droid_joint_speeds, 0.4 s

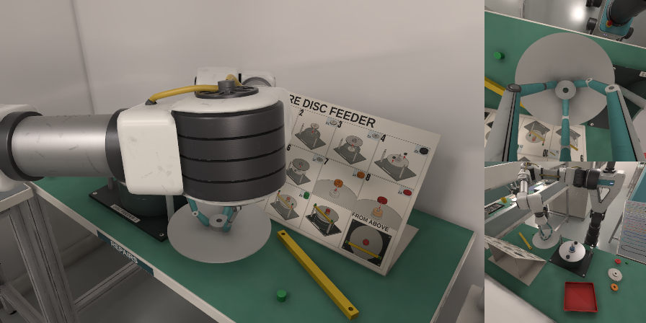R joints 115 68 -123 109 -86 77 147, 443 -311 75, -1 0 -100, 32 95 0, 36, tips 0 -25 198, 22 12 199, -20 12 199. Torso joints 368. Base. Camera -64 -774 627, 67 54 -51, 62 -78 0

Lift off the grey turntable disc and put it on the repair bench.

[-0.21, -0.04, -0.01, -0.05, -0.13, -0.17, 0.11, 0.88, 0.000, -0.009, 0.004, 0.011, 0.007, 0.005, -0.009, 0.005, 0.004, 0.000, 0.000, 0.000, 0.000]
